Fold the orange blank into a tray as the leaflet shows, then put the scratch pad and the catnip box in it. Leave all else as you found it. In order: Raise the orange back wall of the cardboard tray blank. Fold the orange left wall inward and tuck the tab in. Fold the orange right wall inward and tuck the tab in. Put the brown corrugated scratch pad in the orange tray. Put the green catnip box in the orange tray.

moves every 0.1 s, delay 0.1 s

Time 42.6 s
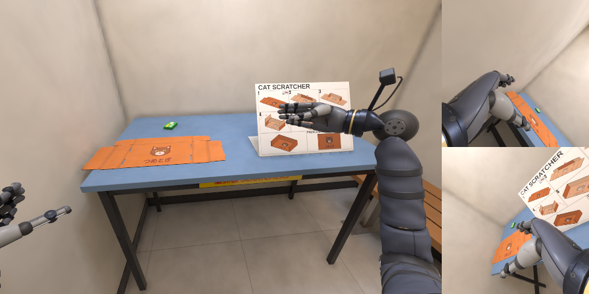C529 R543544372400508506507509599096t515488623i521606624m504606625r487607622l472604602e597609305 L410569315527500596594521473096t515512623i521394624m504394625r487393622l472396602e420640215 E472529

hold
R500499500 L500499500
R500497500e500497500 L500497500e500497500
R500493500e500493500 L500493500e500493499
R500490499e500490500 L500490500e500489499
R500487499e500487500 L500487500e501487499
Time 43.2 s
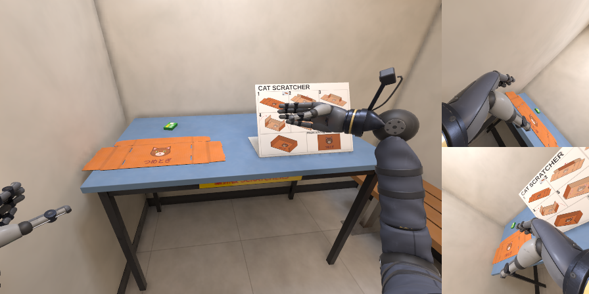C529 R543544372400508506507509599096t515488623i521606624m504606625r487607622l472604602e597608305 L410569315527500596594521473096t515512623i521394624m504394625r487393622l472396602e420640215 E472529

R500484500e500484500 L500484500e501484499
R500480500e500480500 L500481499e500481499
R500478500e501478501 L500478499e499479501
R500475500e501476502 L500475500e498478504
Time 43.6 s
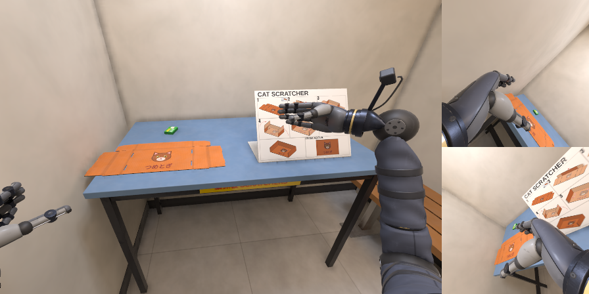C529 R543544372400508506507509599096t515488623i521606624m504606625r487607622l472604602e597608305 L410569315527500596594521473096t515512623i521394624m504394625r487393622l472396602e420640215 E472529

R500474500e502475502 L500473500e498477506
R500477500e501477501 L500477500e499478502
R500479500e500479500 L500479500e500479500
R500479500e499480500 L500480500e500479499
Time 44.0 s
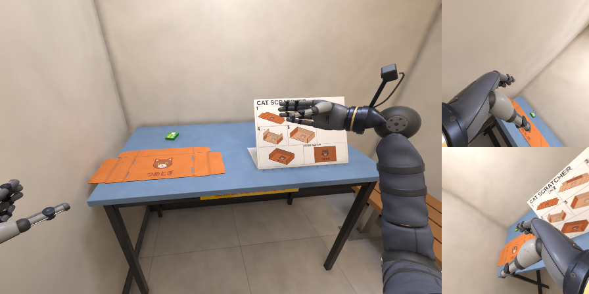C529 R543542372401508506507509599096t515488623i521606624m504606625r487607622l472604602e598606305 L410567315527500596594521473096t515512623i521394624m504394625r487393622l472396602e420638217 E472529

R499479500e500480500 L500479500e501479500
R499480500e500480500 L500479500e501479500
R500479499e500479500 L500479499e500479500
R500480499e500480500 L500480499e500480499
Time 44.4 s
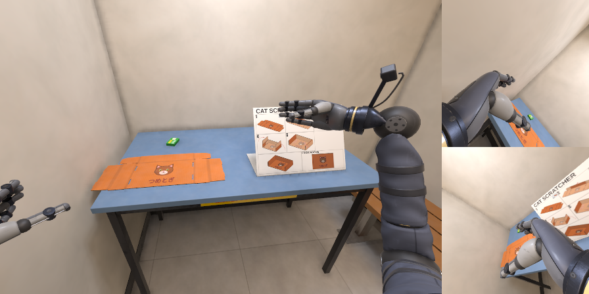C529 R543542372400508506507509599096t515488623i521606624m504606625r487607622l472604602e598607305 L410567316527500596594521473096t515512623i521394624m504394625r487393622l472396602e420639217 E472529

R500481500e500481499 L500481500e500480499
R500479500e500479500 L499479500e500479500
R500479500e500479500 L500479500e500479500
R500478500e500479500 L500478500e500479501
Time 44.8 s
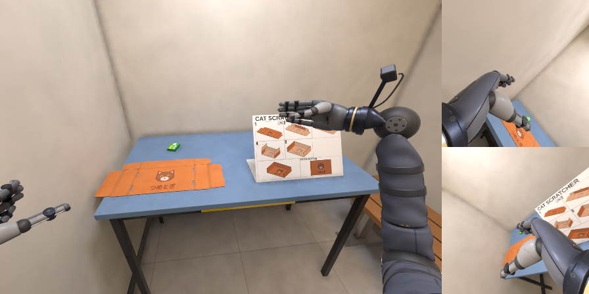C529 R543542372400508506507509599096t515488623i521606624m504606625r487607622l472604602e598607305 L410567315527501596594521473096t515512623i521394624m504394625r487393622l472396602e420639216 E472529

R500479500e500479500 L500479500e500479500
R500479500e500480500 L500480500e501479499
R500479500e500479500 L500479500e500479500
R500479500e500479500 L500478500e500479500
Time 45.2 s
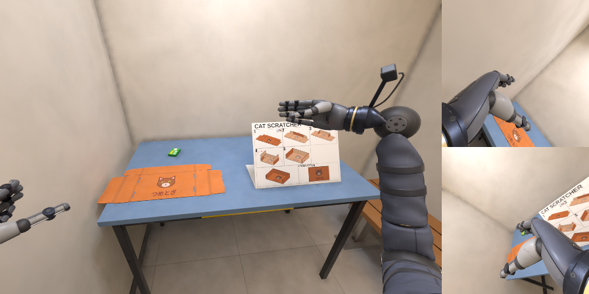C529 R543542372400508506507509599096t515488623i521606624m504606625r487607622l472604602e598607305 L410567315527500596594521473096t515512623i521394624m504394625r487393622l472396602e420639216 E472529

R500479500e500479500 L500479499e500479499
R500480499e500480499 L500481499e501480498
R500479499e500479500 L500479500e500479501
R500479500e500479500 L500478500e500479501
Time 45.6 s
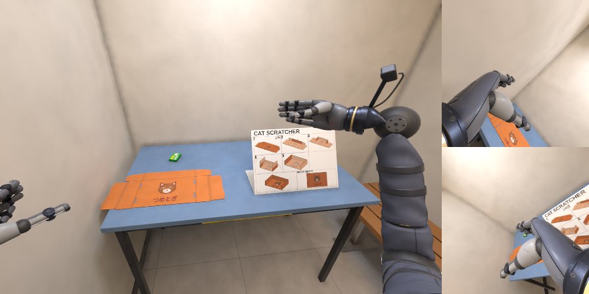C529 R543542372400508506507509599096t515488623i521606624m504606625r487607622l472604602e598607305 L410567315527501596594521473096t515512623i521394624m504394625r487393622l472396602e420639216 E472529

R500480500e499480500 L500479500e500479499
R500479500e500479500 L500479500e500479499
R500477500e500478501 L500478500e500479501
R500479500e500479500 L500479500e500479500
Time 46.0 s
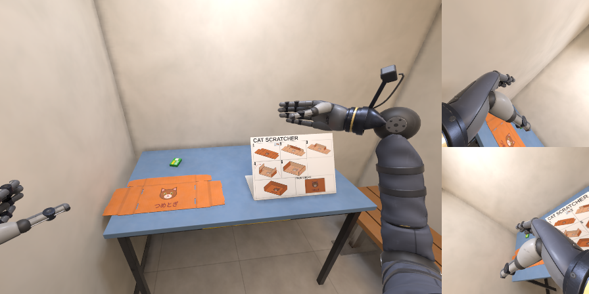C529 R543542372400508506507509599096t515488623i521606624m504606625r487607622l472604602e598607305 L410567315527500596594521473096t515512623i521394624m504394625r487393622l472396602e420639216 E472529

R500480500e500480500 L499480500e500479499
R500479500e500479500 L499480500e500479499
R500478499e500479500 L500479499e500479500
R499479499e500480500 L500479499e501480500
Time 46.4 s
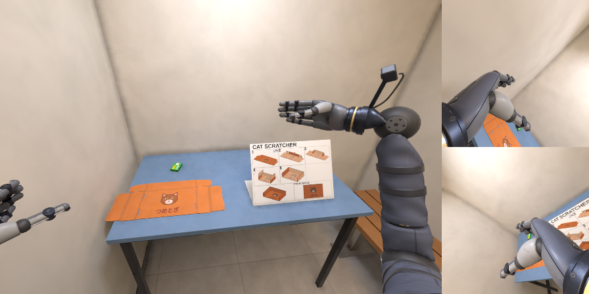C529 R543542372400508506507509599096t515488623i521606624m504606625r487607622l472604602e598607305 L410567315527500596594521473096t515512623i521394624m504394625r487393622l472396602e420639216 E472529

R499479500e500479500 L500479500e500480501
R500480500e500480500 L500480500e500480500
R500480500e500480500 L500480500e500480499
R500480500e500480500 L500479500e500479500
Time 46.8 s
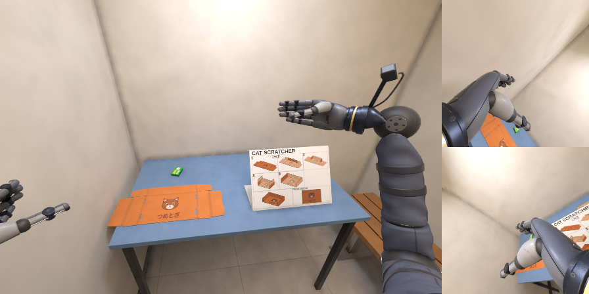C529 R543542372400508506507509599096t515488623i521606624m504606625r487607622l472604602e598607305 L410567315527500596594521473096t515512623i521394624m504394625r487393622l472396602e420639217 E472529

R500479500e500480500 L500479500e500479500
R500480500e500480500 L500480500e500480499
R500480500e500480500 L500480500e501480499
R500481500e499481499 L500481500e501480498
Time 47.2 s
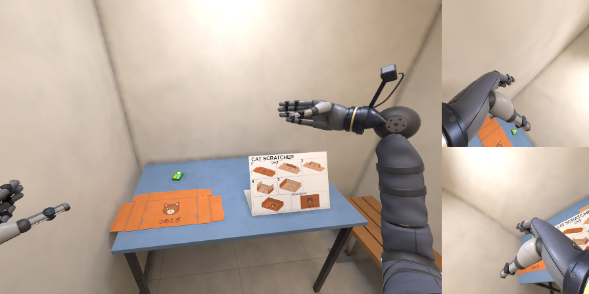C529 R543542372400508506507509599096t515488623i521606624m504606625r487607622l472604602e598606305 L410567315527500596594521473096t515512623i521394624m504394625r487393622l472396602e420638216 E472529

R500484499e498483498 L500484499e503481495
R500488499e498487498 L500488499e502484495
R500491500e499491499 L500491500e501489498
R500494500e500494500 L500495500e500494500
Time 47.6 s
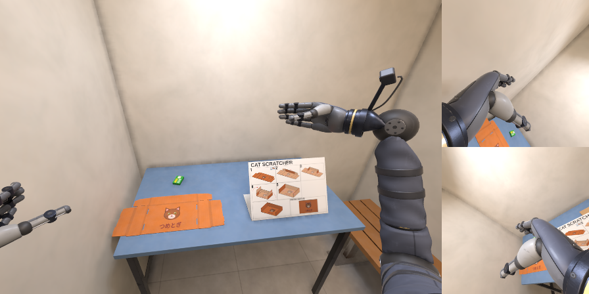C529 R543544372400508506507509599096t515488623i521606624m504606625r487607622l472604602e597609305 L410569315527500596594521473096t515512623i521394624m504394625r487393622l472396602e420640215 E472529

hold
hold
L500499500
hold
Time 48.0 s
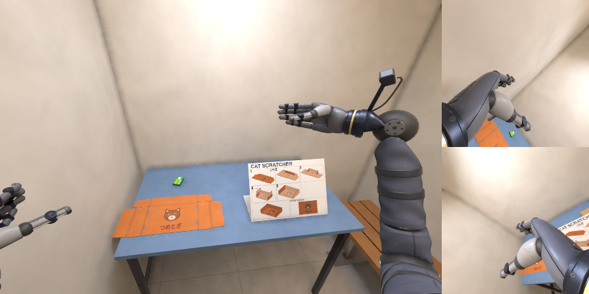C529 R543544372400508506507509599096t515488623i521606624m504606625r487607622l472604602e597609304 L410569315527501596594521473096t515512623i521394624m504394625r487393622l472396602e421640214 E472529

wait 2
R498499500499499501500
R493499498498498504500e501500499
R487498496495496508500e501501498
R480498494491493512500e501501497
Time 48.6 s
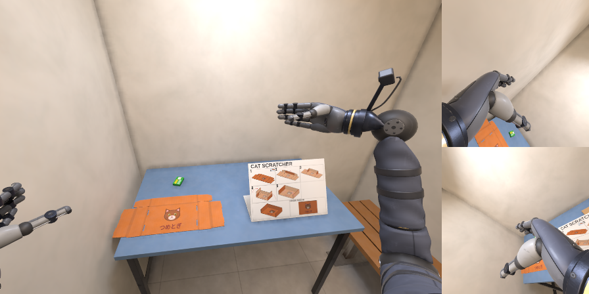C529 R542544372400506504505510599096t515488623i521606624m504606625r487607622l472604602e597609304 L410569315527500596594521473096t515512623i521394624m504394625r487393622l472396602e420640215 E472529

R474498492487491516500e501502496
R470499491483489520500e501503495
R469499490478486524500e502504494
R468500489473485527500e502504493
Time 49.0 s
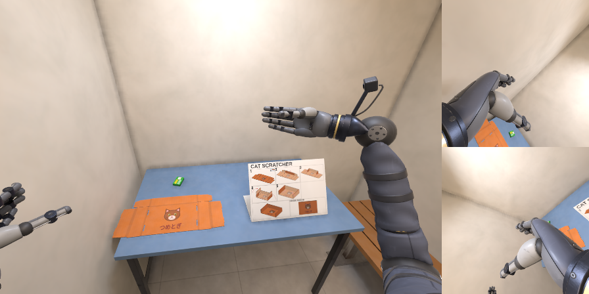C529 R533542369401487495491525596096t515488623i521606624m504606625r487607622l472604602e597610303 L410569315527500596594521473096t515512623i521394624m504394625r487393622l472396602e421640215 E472529

R469502489466484529500e502504492 L500499500
R471505491460482531500e502505491
R473509495454481533500e503505490
R476516500448481533500e503505490
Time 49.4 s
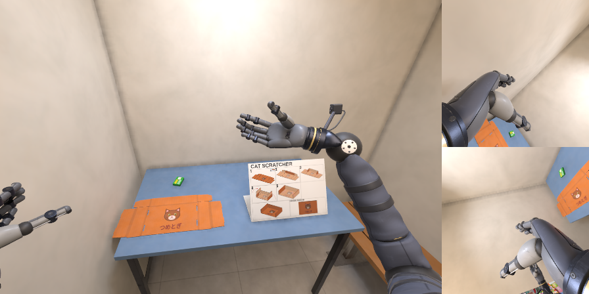C529 R519541363422439491449556566096t515488623i521606624m504606625r487607622l472604602e598612299 L410569315527500596594521473096t515512623i521394624m504394625r487393622l472396602e420640215 E472529

R479525505443481532500e503505489
R480536509438482532500e504505488
R481547511435484532500e504504487
R482558509432486530500e504504487
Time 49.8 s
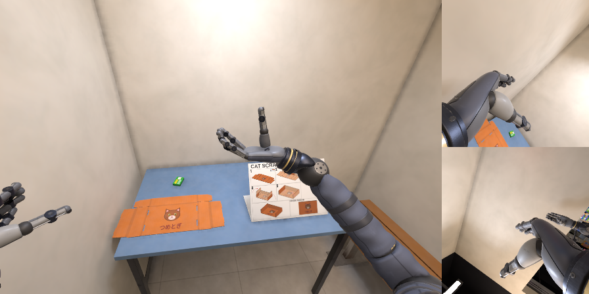C529 R510551367455419539412547497096t515488623i521606624m504606625r487607622l472604602e600614295 L410569315527500596594521473096t515512623i521394624m504394625r487393622l472396602e420640215 E472529

R482568505431487529500e505503487
R482576499432490527500
R482582491433494524500
R484583481435497521500
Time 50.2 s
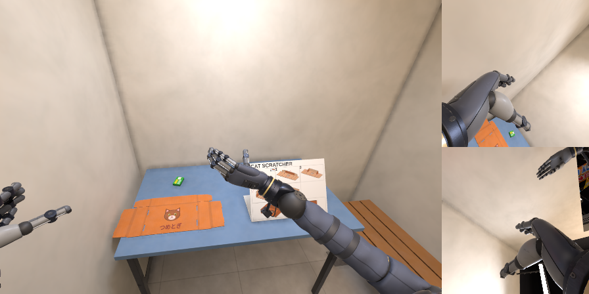C529 R503582372468475591409481463096t515488623i521606624m504606625r487607622l472604602e602615289 L410569315527500596594521473096t515512623i521394624m504394625r487393622l472396602e420640215 E472529

R486581472439500518500e505500489
R489575465443502515500e505498491
R491567461449504512500e505499492
R494558461455505509500e504499493
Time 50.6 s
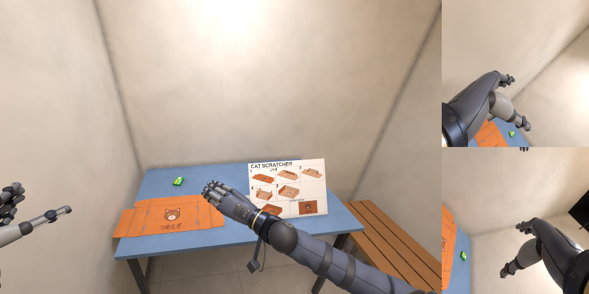C529 R497619360464550579422438503096t515488623i521606624m504606625r487607622l472604602e603617284 L410569315527500596594521473096t515512623i521394624m504394625r487393622l472396602e420640215 E472529

R496547463462505506500e503499494
R497536467470504504500e503498496
R499526474478503503500e502499497
R500516483486502501500e502499499
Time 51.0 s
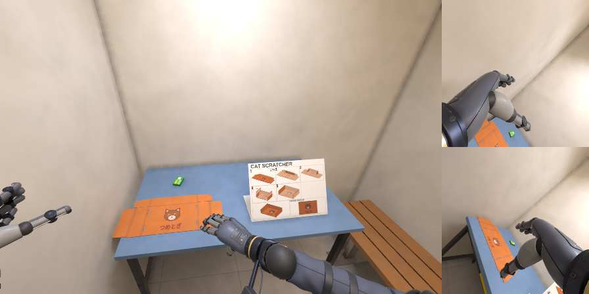C529 R495640344462580546429443541096t515488623i521606624m504606625r487607622l472604602e604617281 L410569315527500596594521473096t515512623i521394624m504394625r487393622l472396602e420640215 E472529

R500508492493501500500e501499501
hold
R500500500
R500499500500500500500
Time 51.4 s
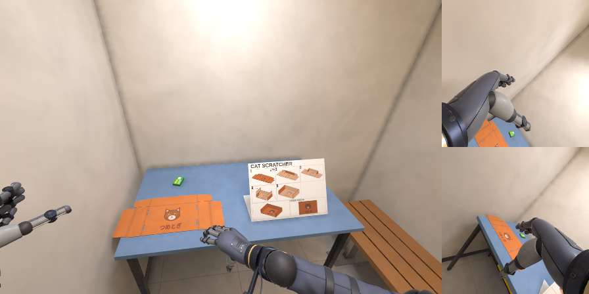C529 R495647337461587531431450553096t515488623i521606624m504606625r487607622l472604602e605616280 L410569315527500596594521473096t515512623i521394624m504394625r487393622l472396602e420640215 E472529

hold
L500503501499500501500
L500517504495499506500
L502542509487497515500
L505571511478496526500e504502468
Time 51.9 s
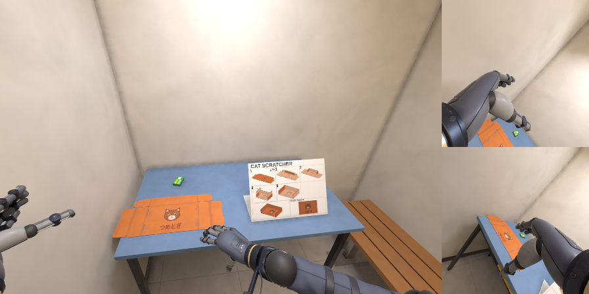C529 R494647337461587531431450553096t515488623i521606624m504606625r487607622l472604602e605616280 L410574317526508596593526473096t515512623i521394624m504394625r487393622l472396602e420640213 E472529

L509597507471498536500e505501458
L516614497466502542500e504498451
L522621483464507545500e503494450
L525616471466512544500e502491452
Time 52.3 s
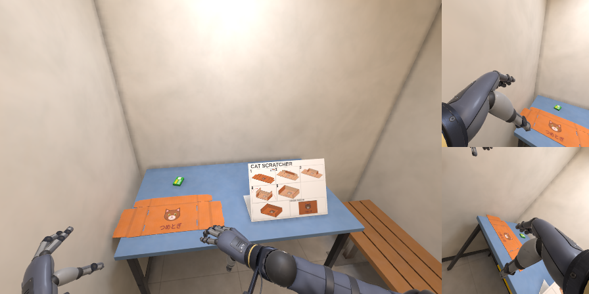C529 R495647337461587531431450553096t515488623i521606624m504606625r487607622l472604602e605616280 L414613318510552585575553459096t515512623i521394624m504394625r487393622l472396602e422640196 E472529

L526599464471515537500e500490459
L522573466478514528500e499491469
R500500500 L514544477486510517500e499493482
L506518490494505507500e498496493
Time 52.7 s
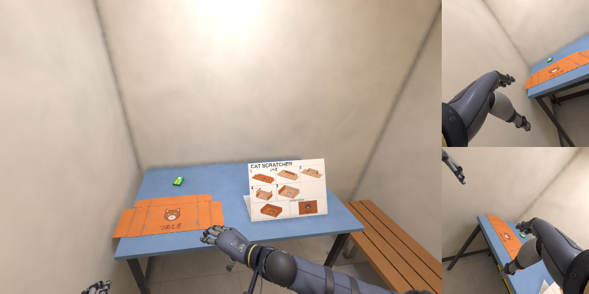C529 R495647338461587531431450553096t515488623i521606624m504606625r487607622l472604602e605616280 L424658302483582554527557422096t515512623i521394624m504394625r487393622l472396602e423636179 E472529

L502504498
L500500500
hold
hold
hold
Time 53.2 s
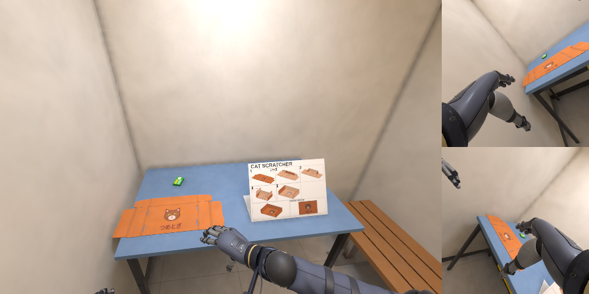C529 R495647337461587531431450553096t515488623i521606624m504606625r487607622l472604602e605616280 L425661301482583552524555420096t515512623i521394624m504394625r487393622l472396602e423635177 E472529

B500500499
B500500493
B500500485
B500500476
R501500500 L501500501 B500500469
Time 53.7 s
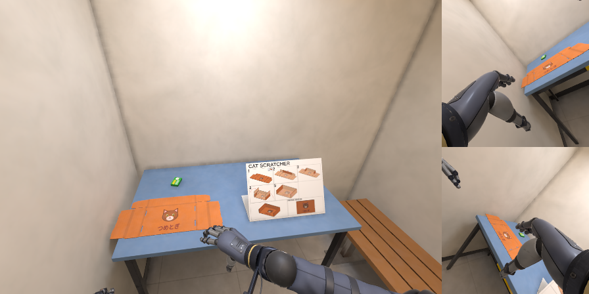C529 R495647337461587531431450553096t515488623i521606624m504606625r487607622l472604602e605616279 L425661301482583552524555420096t515512623i521394624m504394625r487393622l472396602e423635178 E472529

B500500461
R501500500 L501500500 B500500454
B500500447
B500500441
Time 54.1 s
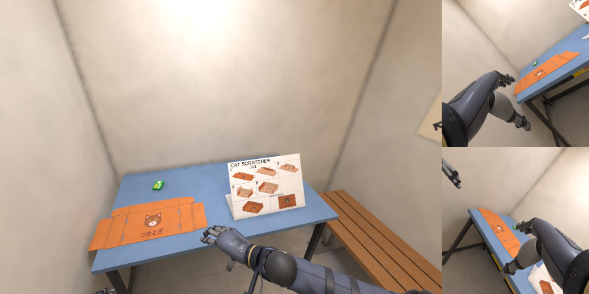C529 R495647337461587531431450553096t515488623i521606624m504606625r487607622l472604602e605616280 L425661301482583552524555420096t515512623i521394624m504394625r487393622l472396602e423636177 E472529

B500500435
R501500500 L501500501 B500500430
B500500426
B500500422
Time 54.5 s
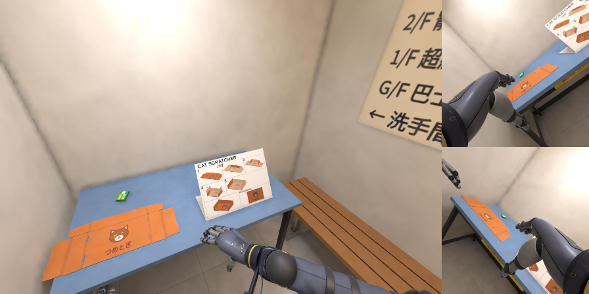C529 R495647337461587531431450553096t515488623i521606624m504606625r487607622l472604602e605616280 L425661301482583552524555420096t515512623i521394624m504394625r487393622l472396602e423636177 E472529

B500500420
B500500418
B500500416
B500500415
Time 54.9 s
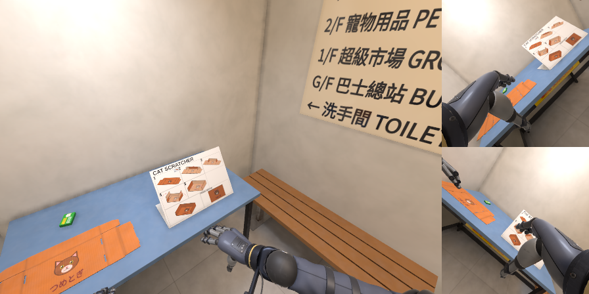C529 R495647337461587531431450553096t515488623i521606624m504606625r487607622l472604602e605616280 L425661301482583552524555420096t515512623i521394624m504394625r487393622l472396602e423636177 E472529

B500500416
B500500418
B500500420
B500500423
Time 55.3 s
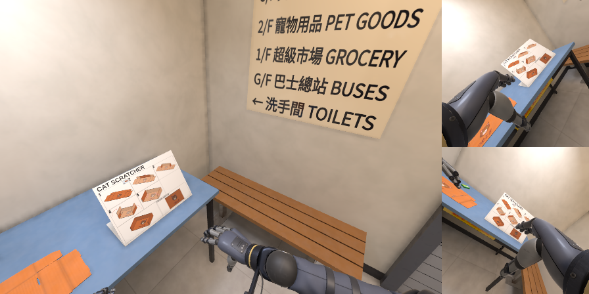C529 R495647337461587531431450553096t515488623i521606624m504606625r487607622l472604602e605616280 L425661301482583552524555420096t515512623i521394624m504394625r487393622l472396602e423636177 E472529

B500500427
B500500431
B500500436
B500500442
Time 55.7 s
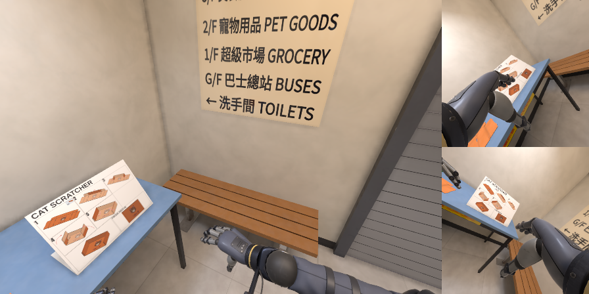C529 R495647337461587531431450553096t515488623i521606624m504606625r487607622l472604602e607616277 L425661301482583552524555420096t515512623i521394624m504394625r487393622l472396602e422636179 E472529

B500500449
L499500499 B500500455
R499500500 B500500462
B500500470
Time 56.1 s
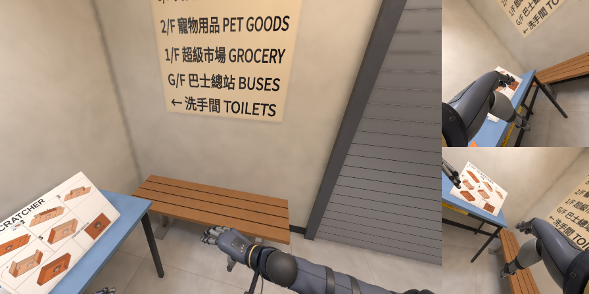C529 R495647337461587531431450553096t515488623i521606624m504606625r487607622l472604602e605616280 L425661301482583552524555420096t515512623i521394624m504394625r487393622l472396602e423636177 E472529

B500500479
B500500487
R499500500 L499500499
B502500503
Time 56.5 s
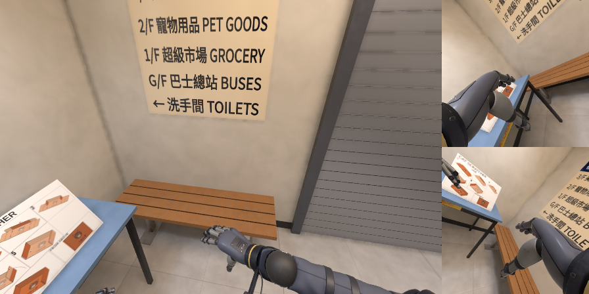C529 R495647337461587531431450553096t515488623i521606624m504606625r487607622l472604602e605616280 L425661301482583552524555420096t515512623i521394624m504394625r487393622l472396602e423636177 E472529

B507500512
R499500500 B512500520
B516500528
B521501536
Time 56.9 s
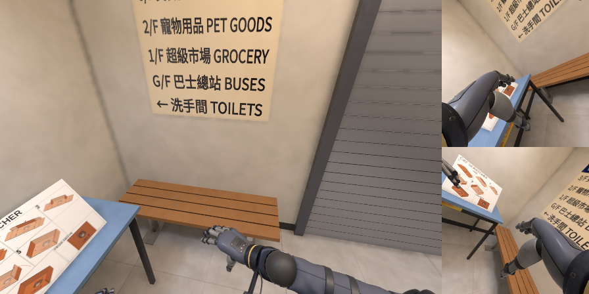C529 R494647338461587532431450553096t515488623i521606624m504606625r487607622l472604602e604617281 L424661301482583552524555420096t515512623i521394624m504394625r487393622l472396602e423636178 E472529

R498500501 L499500500 B525501543
B529501548
B533502554
B537502562
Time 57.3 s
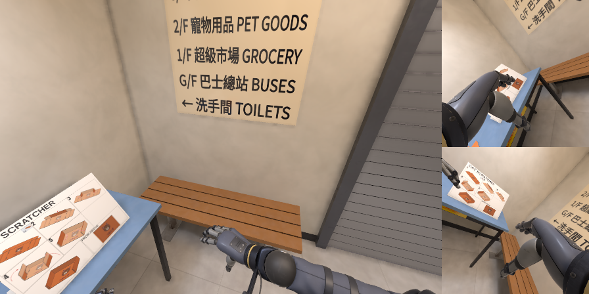C529 R494647338461587531431450553096t515488623i521606624m504606625r487607622l472604602e602617284 L425661301482583552524555420096t515512623i521394624m504394625r487393622l472396602e423635177 E472529

B540502566
L498501500 B543503570
B545503576
R498500499 B547504578
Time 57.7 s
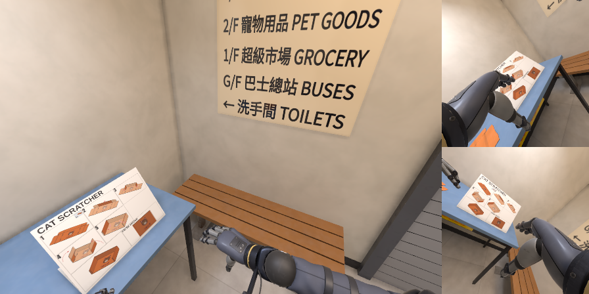C529 R494647338461587531431450553096t515488623i521606624m504606625r487607622l472604602e604617280 L424661301482583552524555420096t515512623i521394624m504394625r487393622l472396602e423635177 E472529

B548504580
B549504581
B550504582
B551504583
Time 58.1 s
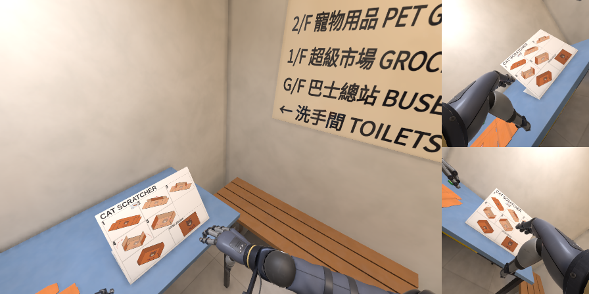C529 R494647337461587531431450553096t515488623i521606624m504606625r487607622l472604602e604617280 L424661301482583552524555420096t515512623i521394624m504394625r487393622l472396602e423635176 E472529

B550504583
B549504581
B548504579
R500499499 B546504576
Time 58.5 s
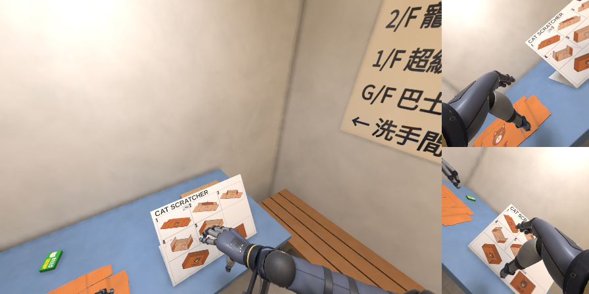C529 R494647337461587531431450553096t515488623i521606624m504606625r487607622l472604602e604617280 L424661300482583552524555420096t515512623i521394624m504394625r487393622l472396602e423635176 E472529

B544504573
B542503567
B539503562
B535503558
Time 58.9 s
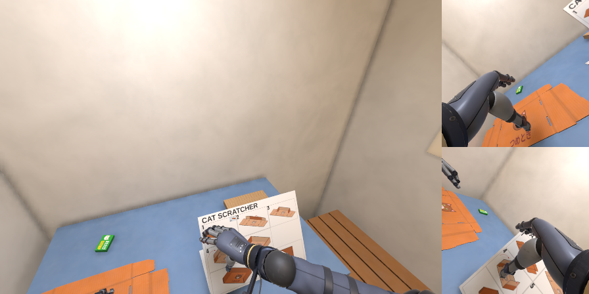C529 R494647337461587531431450553096t515488623i521606624m504606625r487607622l472604602e604617280 L424661300482583552524555420096t515512623i521394624m504394625r487393622l472396602e423635176 E472529

B531502552
L501499499 B527502543
B523502537
R502499499 B519502531
